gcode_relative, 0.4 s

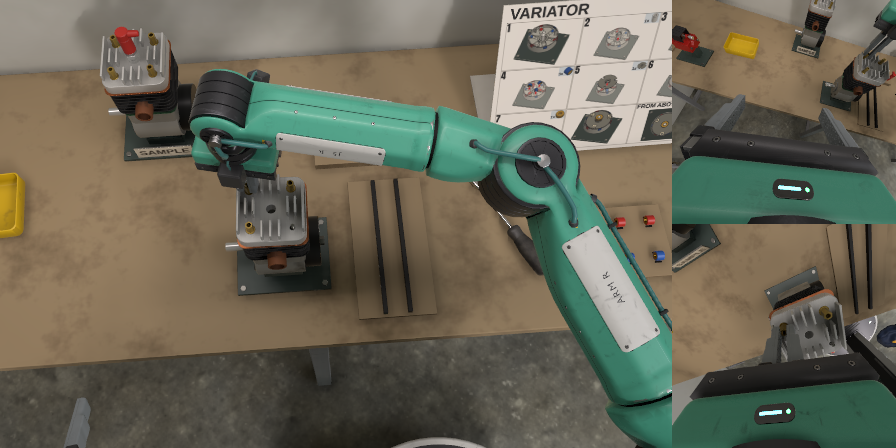R 720 -21 249, 0 0 -100, -68 -74 0, 9. L 546 352 362, 72 -29 -64, -38 -93 -1, 110. Base. Camera 305 87 1113, 31 -20 -93, -55 -83 -1

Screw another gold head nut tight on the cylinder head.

T1 G91 G1 X0.1 Y0.2 Z-0.3 A-0.2 B-0.1 C-48.4 S0.0
